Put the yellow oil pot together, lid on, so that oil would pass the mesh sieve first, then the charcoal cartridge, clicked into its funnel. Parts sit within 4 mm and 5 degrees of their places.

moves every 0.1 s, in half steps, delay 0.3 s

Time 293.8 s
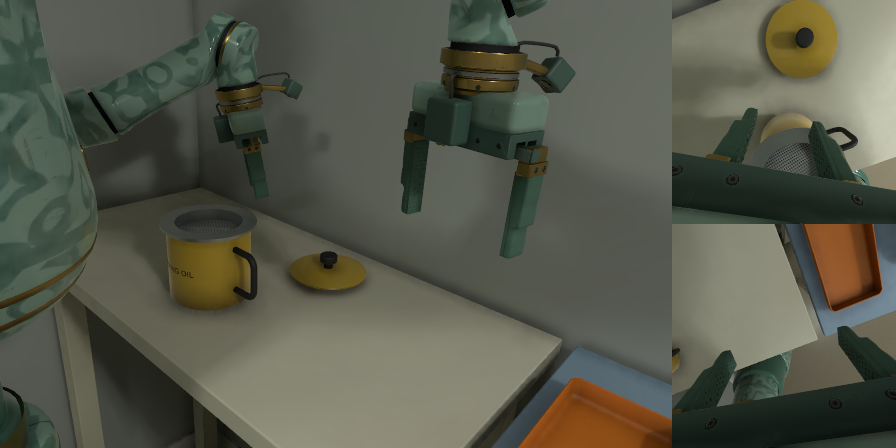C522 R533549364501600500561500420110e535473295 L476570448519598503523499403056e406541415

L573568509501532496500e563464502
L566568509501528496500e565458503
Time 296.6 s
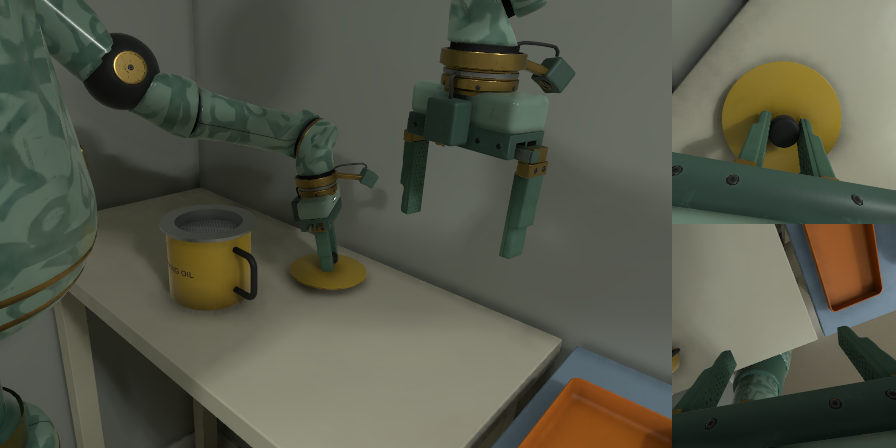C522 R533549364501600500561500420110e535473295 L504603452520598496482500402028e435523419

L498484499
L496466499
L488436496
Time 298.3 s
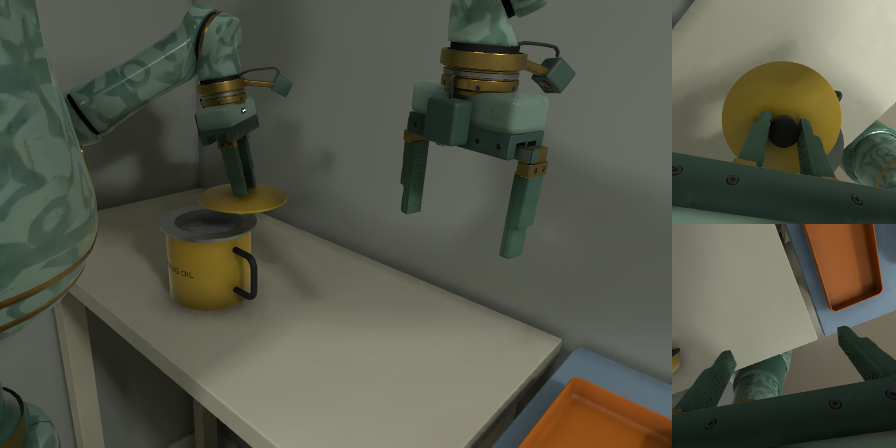C522 R533549364501600500561500420110e535473294 L468567436521598497482500402028e396544413

L494504498
hold
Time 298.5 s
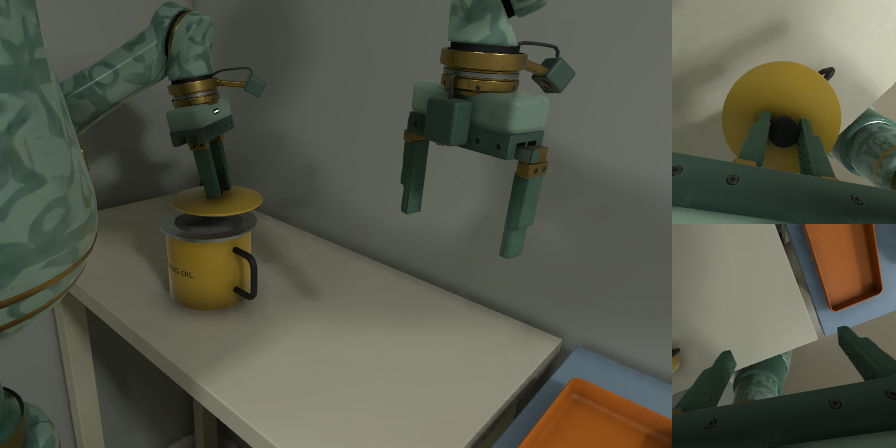C522 R533549364501600500561500420110e535473294 L460567433521598496482500402028e388545411

hold
hold
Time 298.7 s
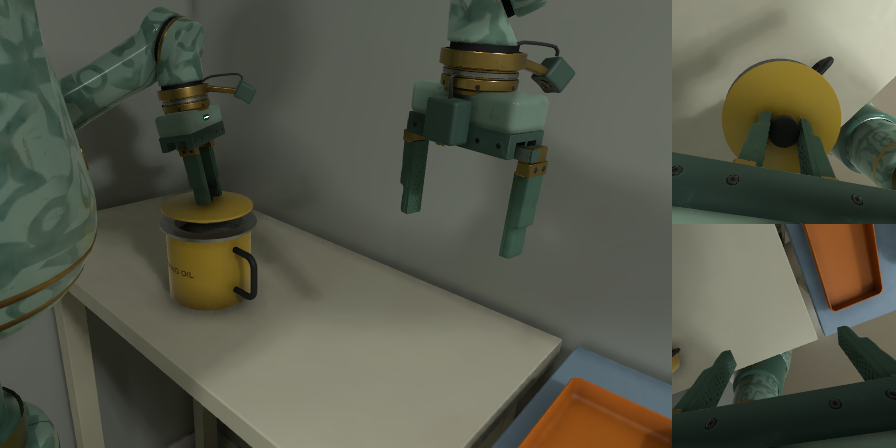C522 R533549364501600500561500420110e535473294 L458569432521598496481500402028e386546409

L500502500
L502506501
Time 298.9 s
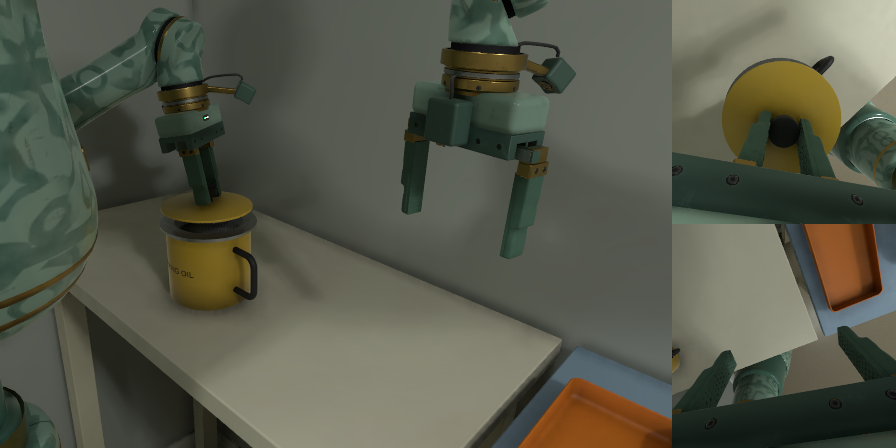C522 R533549364501600500561500420110e535473294 L458569432520598496482500402028e386546409

L502508501
L502508501500500503500
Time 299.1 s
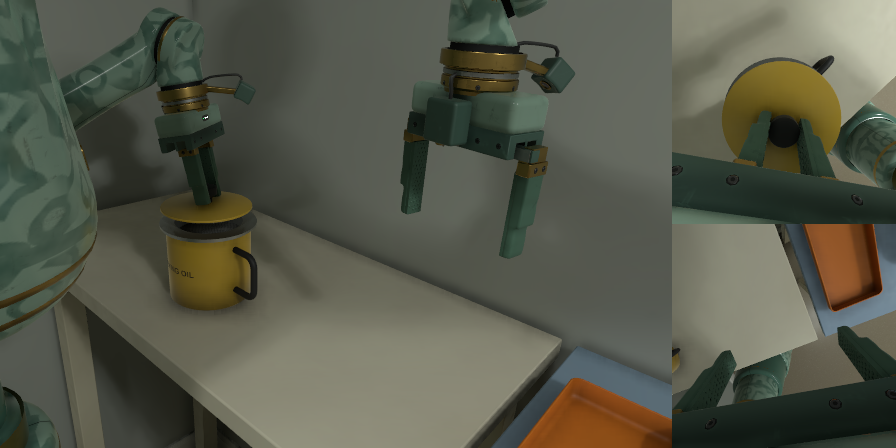C522 R533549364501600500561500420110e535473295 L457569432520598496482500402028e386546409

L500508500
L500510500
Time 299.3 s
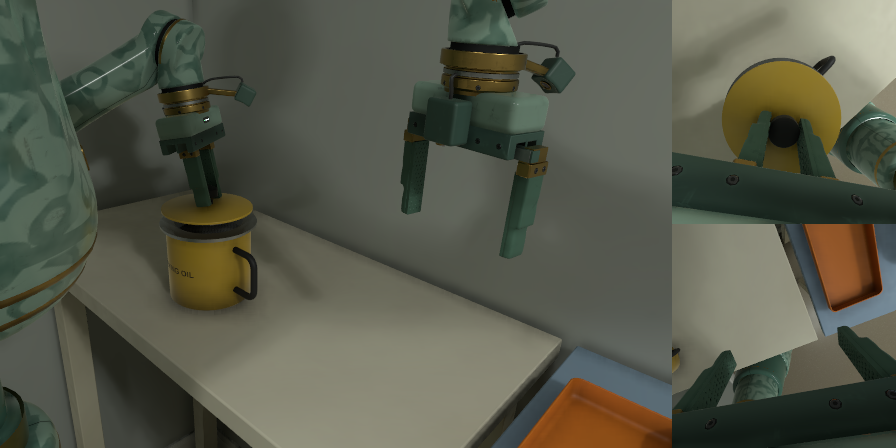C522 R533549364501600500561500420110e535473295 L458570432520598496482500402028e386546408

L500510500
L500508500
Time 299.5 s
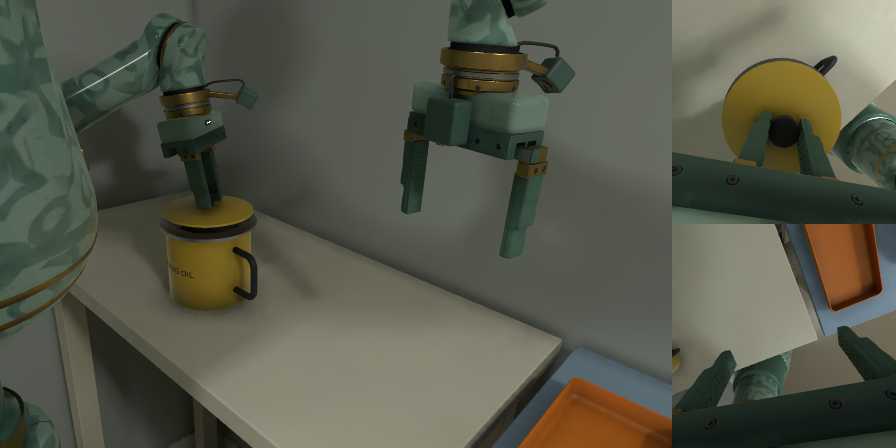C522 R533549364501600500561500420110e535473295 L458571432519598496481500402028e387546407

L498508499
L498508499
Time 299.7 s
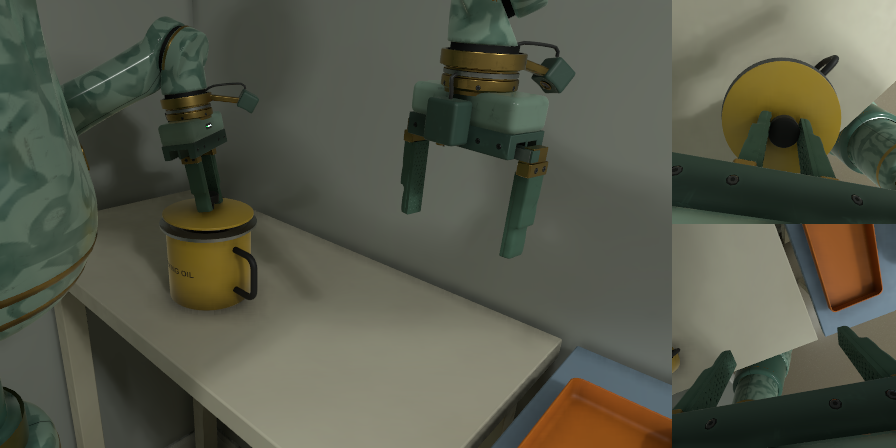C522 R533549364501600500561500420110e535473295 L458572432519598496482500402028e387546407

L500508500
L500506500
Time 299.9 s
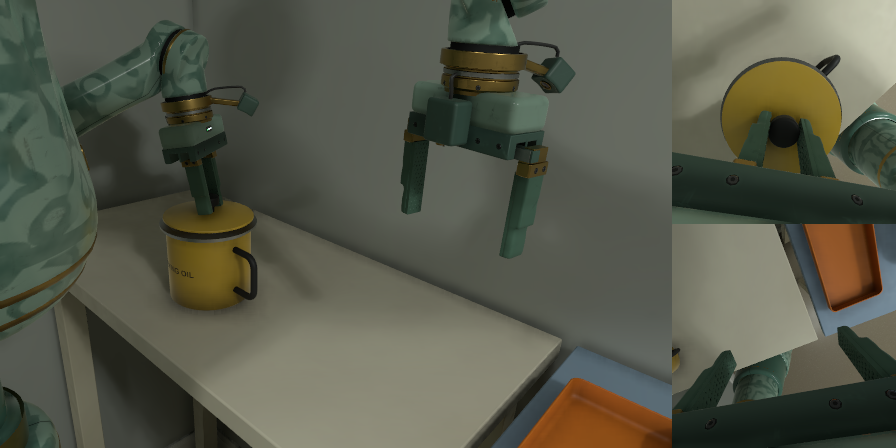C522 R533549364501600500561500420110e535473295 L458573433519598496482500402028e387546406

L500504500
hold
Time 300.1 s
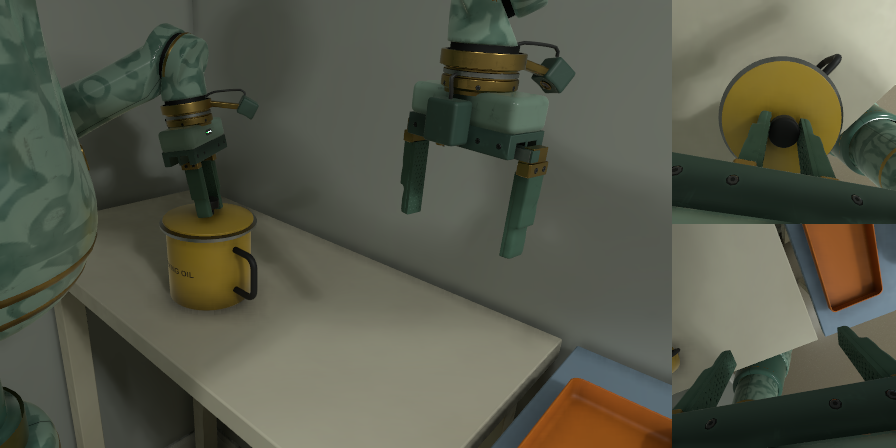C522 R533549364501600500561500420110e535473295 L458574432519598496481500402028e387546405

L500498500500500500500
hold
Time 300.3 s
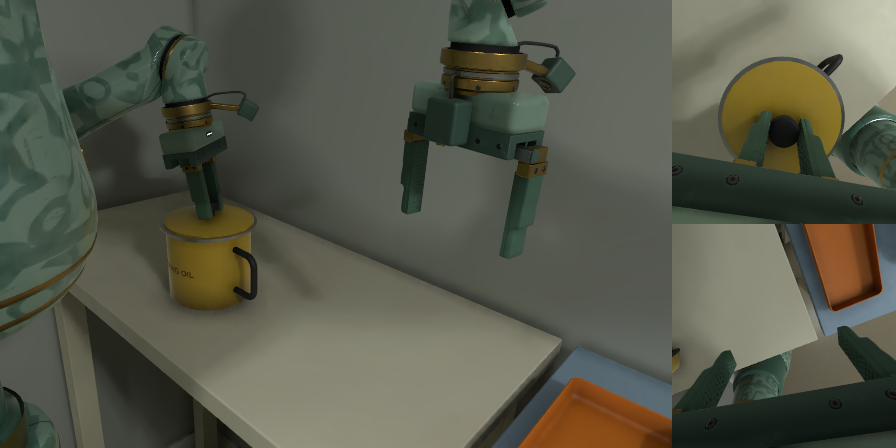C522 R533549364501600500561500420110e535473295 L458575433519598496482500402028e387546404

hold
hold
hold
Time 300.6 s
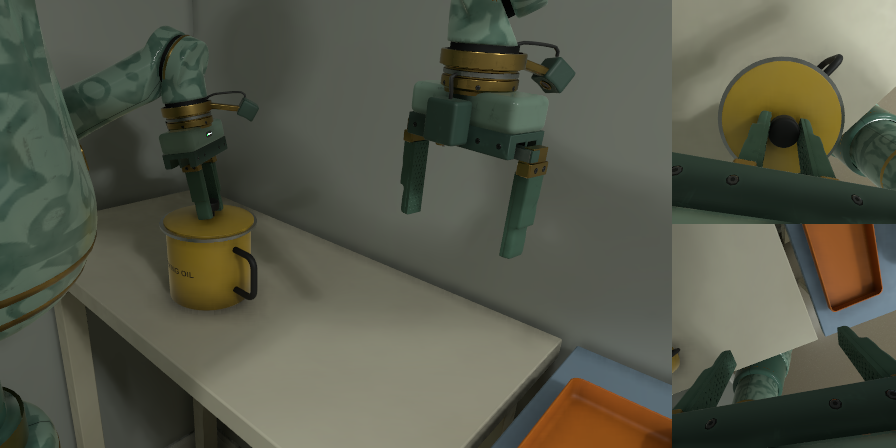C522 R533549364501600500561500420110e535473295 L458575433519598496482500402028e387546404

hold
L497500500500500500527
hold
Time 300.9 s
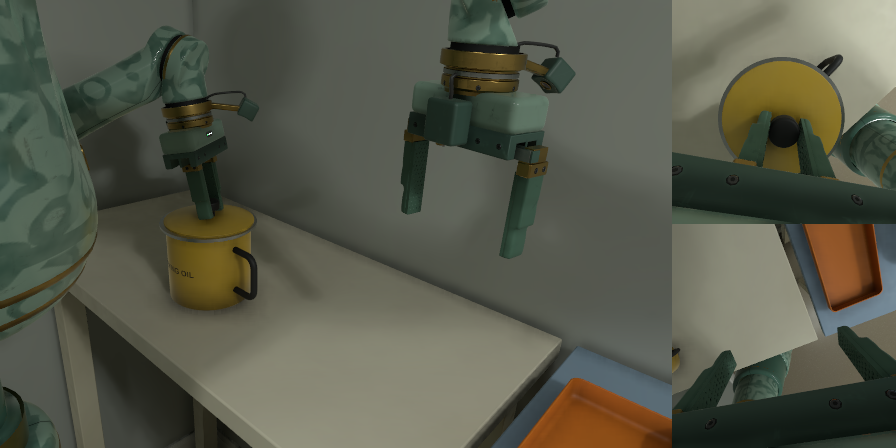C522 R533549364501600500561500420110e535473295 L458575433519598496482500402028e387546404

hold
hold
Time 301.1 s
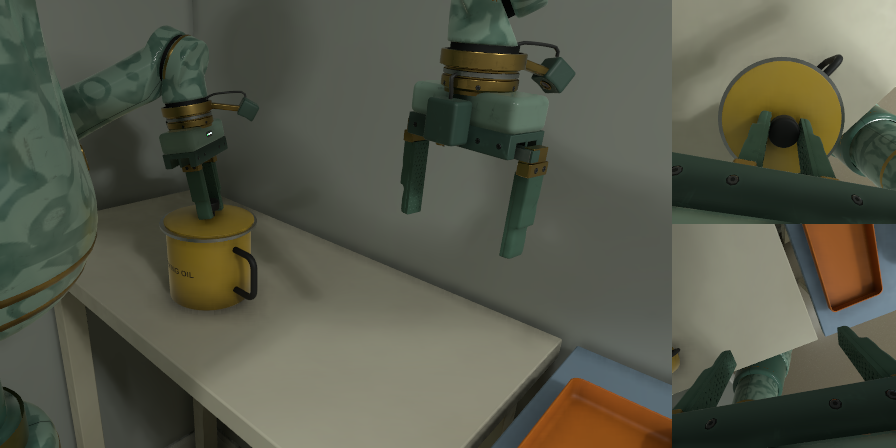C522 R533549364501600500561500420110e535473295 L458575433519598496482500402034e387546404

hold
L500488500
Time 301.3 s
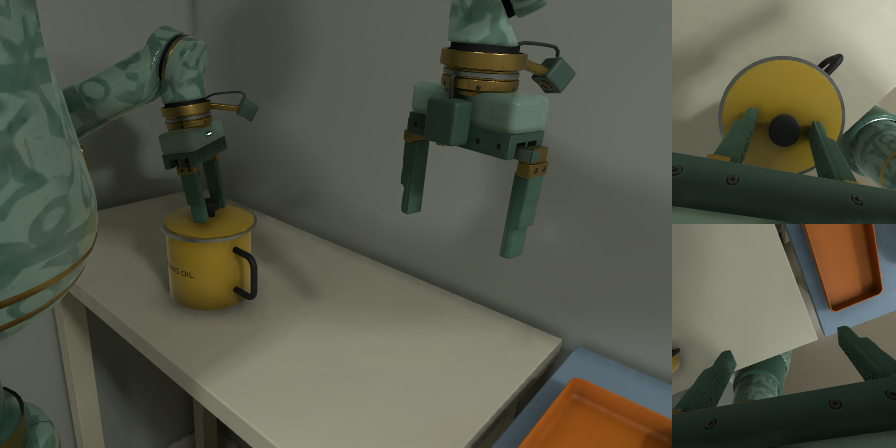C522 R533549364501600500561500420110e535473295 L458575433519598496482500402055e387546404

L500472500
L497448510
L492426524
L486428549
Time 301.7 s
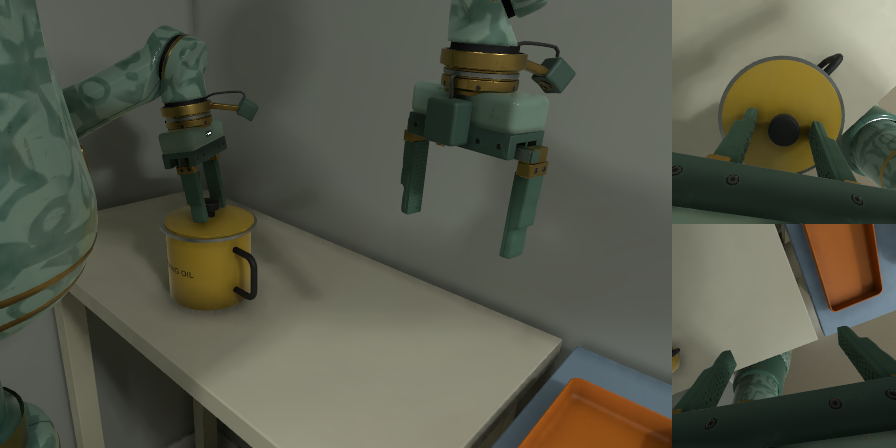C522 R533549364501600500561500420110e535473295 L458574433519598496482500402055e387546404

L483448574
L483466574
